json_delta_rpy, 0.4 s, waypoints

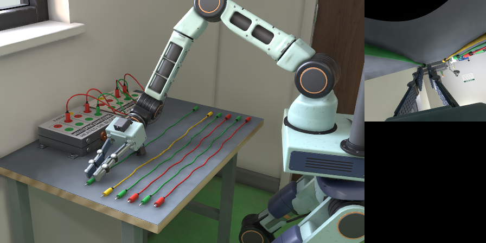R 590 251 26, 29 89 -35, -95 32 1, 17. Base. Camera 200 1249 640, 15 -90 -40, -98 -18 3

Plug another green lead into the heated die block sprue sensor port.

{"arm": {"position": {"x": 0.4, "y": 2.5, "z": -8.4}, "rotation": {"roll": -0.6, "pitch": 0.3, "yaw": -0.5}}, "base": {"forward": -0.4, "left": -0.2, "turn_left": 0.0}}
